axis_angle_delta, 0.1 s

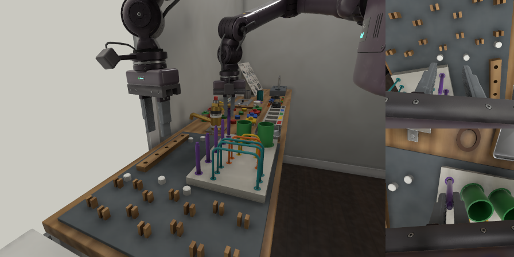R 460 -203 128, 0 0 -100, -96 -27 0, 10. L 503 176 191, 0 0 -100, 97 -25 0, 40. Base. Camera 249 496 327, 44 -83 -33, -89 -45 -5

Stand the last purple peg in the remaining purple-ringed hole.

right position: 0.1 0.0 -0.6; gripper: 0.0
left position: 0.0 0.0 0.0; rotation: -0.99 0.13 0.03 0.1
base: 0.0 0.0 0.0
